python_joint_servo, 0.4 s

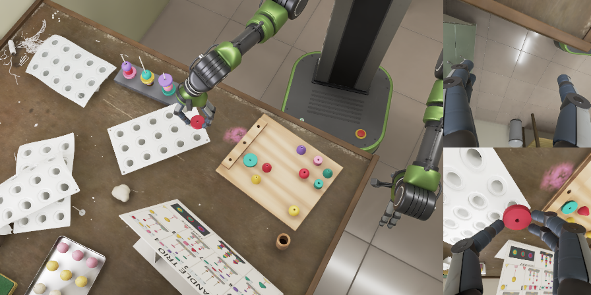R joints 23 10 94 -25 -74 -117, 552 -441 134, 22 9 -97, -17 98 5, 39, tips 0 -29 145, 12 30 147, -12 25 146. L joints -5 46 30 4 -116 6, 627 163 94, 0 0 -100, -100 0 0, 126, tips 0 75 145, 12 -74 147, -12 -74 147. Torso joints 691. Camera 1074 -136 1357, -35 -16 -92, -28 96 -6
right.servo_j([0.395, 0.170, 1.646, -0.444, -1.294, -2.042])
right.gripper.move(0.039)
right.move_thumb(0.000, -0.029, 0.145)
right.move_index(0.012, 0.030, 0.147)
right.move_middle(-0.012, 0.025, 0.146)
left.servo_j([-0.093, 0.797, 0.530, 0.068, -2.021, 0.103])
left.gripper.move(0.126)
left.move_thumb(0.000, 0.075, 0.145)
left.move_index(0.012, -0.074, 0.147)
left.move_middle(-0.012, -0.074, 0.147)
torso.move(0.691)

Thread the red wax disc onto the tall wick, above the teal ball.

right.servo_j([0.664, 0.181, 1.752, -0.271, -1.307, -2.355])
right.gripper.move(0.024)
right.move_thumb(0.000, -0.026, 0.145)
right.move_index(0.012, 0.026, 0.146)
left.servo_j([-0.093, 0.798, 0.528, 0.067, -2.020, 0.103])
